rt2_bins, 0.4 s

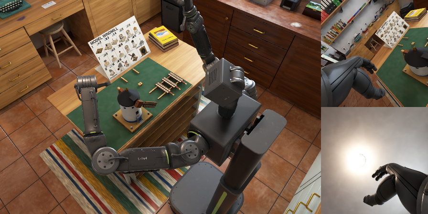R 529 -212 724, 78 37 50, -51 -9 86, 50, tips 13 8 105, 20 71 105, 5 71 106, -8 34 55, -18 33 50. L 563 290 412, 0 0 -100, -97 26 0, 50, tips 12 -8 104, 20 -71 105, 5 -71 105, -8 -33 55, -18 -33 50. Base. Camera -155 554 1226, 44 -42 -80, -72 -69 -3

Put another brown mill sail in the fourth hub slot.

0 144 65 119 178 127 99 95 128 128 128 128 128 128 128 128 128 128 128 128 128 128 128 128 128 128 128 128 128 96 128 128 128 128 128 128 128 128 128 128 128 128 128 128 128 128 128 128
